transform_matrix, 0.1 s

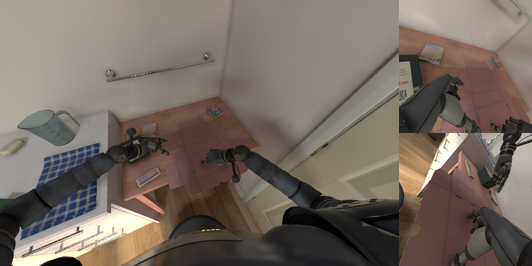R 426 -142 13, 25 -7 -96, 27 96 1, 72, tips 14 -13 123, 15 105 124, 6 44 74, -10 40 67, -22 39 60. L 511 91 115, -8 -87 -49, -92 -12 37, 72, tips 15 12 123, 15 -105 124, 6 -44 74, -10 -40 66, -22 -38 60. Base. Head -10 52. Camera 122 -13 691, 61 -11 -79, -17 -98 0
right matrix: -0.928 0.270 0.255 0.426 0.262 0.963 -0.066 -0.142 -0.263 0.006 -0.965 0.013; gripper: 0.072; thumb: 0.014 -0.013 0.123; index: 0.015 0.105 0.124; middle: 0.006 0.044 0.074; ring: -0.010 0.040 0.067; little: -0.022 0.039 0.060
left matrix: 0.383 -0.920 -0.084 0.511 -0.480 -0.121 -0.869 0.091 0.789 0.373 -0.488 0.115; gripper: 0.072; thumb: 0.015 0.012 0.123; index: 0.015 -0.105 0.124; middle: 0.006 -0.044 0.074; ring: -0.010 -0.040 0.066; little: -0.022 -0.038 0.060
base: 0.000 0.000 0.000
head: -0.176 0.907

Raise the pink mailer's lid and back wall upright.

right matrix: -0.930 0.273 0.245 0.425 0.263 0.962 -0.071 -0.143 -0.255 -0.002 -0.967 0.006; gripper: 0.070; thumb: 0.017 -0.010 0.124; index: 0.017 0.105 0.124; little: -0.021 0.039 0.060
left matrix: 0.384 -0.919 -0.084 0.512 -0.481 -0.121 -0.868 0.091 0.788 0.374 -0.488 0.114; gripper: 0.071; little: -0.021 -0.039 0.060
